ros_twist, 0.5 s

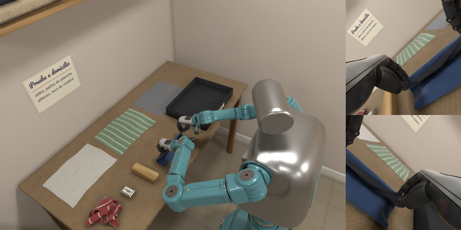R 589 -93 887, 25 0 -97, 97 0 25, 0, tips 16 42 123, 21 55 125, 4 53 124. L 587 98 888, 26 0 -97, -97 0 -26, 0, tips 16 -42 123, 21 -55 125, 4 -54 124. Base. Camera -8 806 2006, 43 -59 -68, -84 -55 -6

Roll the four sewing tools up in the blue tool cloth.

right_twist: {linear: {x: -0.052, y: 0.001, z: -0.035}, angular: {x: 0.01, y: -0.19, z: 0.00}}
right_gripper: {position: 0.000}
right_thumb: {thumb_x: 0.000, thumb_y: 0.000, thumb_z: 0.000}
right_index: {index_x: 0.000, index_y: 0.000, index_z: 0.000}
right_middle: {middle_x: 0.000, middle_y: 0.000, middle_z: 0.000}
left_twist: {linear: {x: -0.052, y: 0.000, z: -0.035}, angular: {x: 0.01, y: -0.18, z: 0.00}}
left_gripper: {position: 0.000}
left_thumb: {thumb_x: 0.000, thumb_y: 0.000, thumb_z: 0.000}
left_index: {index_x: 0.000, index_y: 0.000, index_z: 0.000}
left_middle: {middle_x: 0.000, middle_y: 0.000, middle_z: 0.000}
cmd_vel: {linear: {x: 0.000, y: 0.000}, angular: {z: 0.000}}
